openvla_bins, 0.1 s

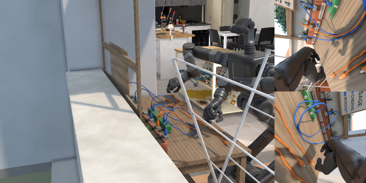R 246 10 2148, -27 67 69, -91 7 -41, 12, tips 17 28 106, 18 66 108, 6 44 74, -10 40 66, -21 39 59. L 397 166 1533, 18 94 -28, 98 -13 17, 12, tips 17 -28 107, 17 -66 108, 6 -44 74, -10 -41 66, -22 -40 59. Base. Camera 685, -4 -96 -27

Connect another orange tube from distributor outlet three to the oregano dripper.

134 135 134 138 124 130 32 128 128 128 128 128 128 128 128 128 128 128 128 128 128 128 137 141 119 118 127 126 32 128 128 128 128 128 128 128 128 128 128 128 128 128 128 128 128 128 128
